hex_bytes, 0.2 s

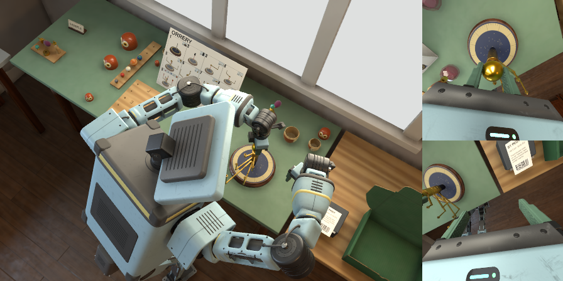R 347 1334 513, -1 100 -1, 65 0 -76, 110. L 215 1445 743, 0 100 0, 10 0 -99, 41. Base. Camera 1635, 2 88 47, 100 -2 0

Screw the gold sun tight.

8008008008008008000007FE7FD8037F87EBD43FD1800800800
